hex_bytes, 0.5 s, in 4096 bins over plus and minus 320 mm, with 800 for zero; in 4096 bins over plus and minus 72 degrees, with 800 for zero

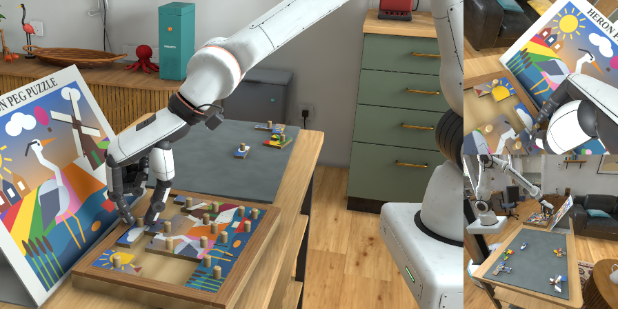R -146 484 926, 0 100 0, -99 0 -13, 3, tips 21 48 177, 22 85 179, 9 62 102, -15 59 89, -31 57 81. Base. Camera 1301, 1 37 93, 100 -3 0

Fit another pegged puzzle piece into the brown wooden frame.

7FB8017CD800800800FA48008008008008008008017FD80E8017F980E8007F780F800800800
